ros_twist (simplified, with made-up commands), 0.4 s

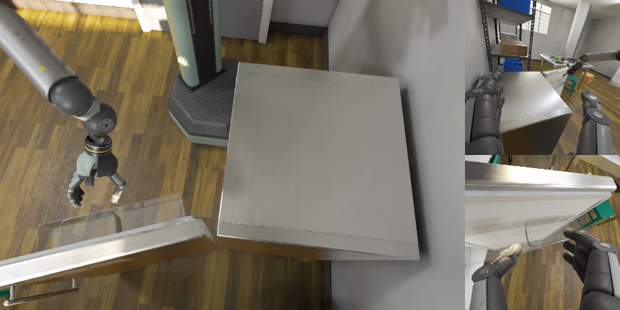R 426 -673 839, 35 -57 -75, -55 -77 33, 69, tips 0 -44 145, 23 42 146, 0 43 147, -23 43 147. L 427 175 1108, 39 -92 -7, -91 -40 9, 126, tips 0 76 145, 23 -74 147, 0 -74 147, -23 -74 147. Camera 768 -489 1583, -27 23 -94, 61 79 1

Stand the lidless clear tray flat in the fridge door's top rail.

finished: true
